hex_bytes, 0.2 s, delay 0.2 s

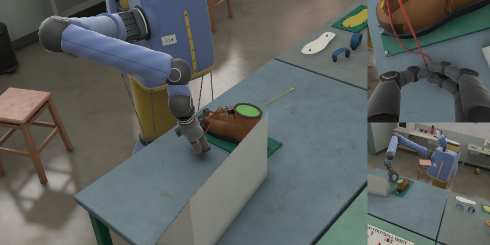R -52 1093 1336, 13 94 32, 49 22 -85, 0, tips 0 -7 157, 15 7 160, -15 6 159. Base. Camera 1911, -5 59 80, 100 9 0

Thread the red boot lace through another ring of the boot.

7C58148097D780C810FFF800800800800800800800800800800800800
